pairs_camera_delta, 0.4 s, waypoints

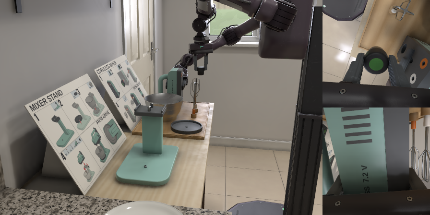R 69 -105 1673, -18 47 -87, 98 5 -18, 70. L 196 -196 1627, 4 95 30, -99 7 -9, 38. Base. Camera 530, 0 -95 -31

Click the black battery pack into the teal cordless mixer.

R: position x=+15 y=-40 z=-17 rotation rx=-4.4 ry=+7.8 rz=-24.9 grip=-10 | L: position x=+0 y=+0 z=+0 grip=-10 | base forward=+0 left=+0 turn_left=+0.0
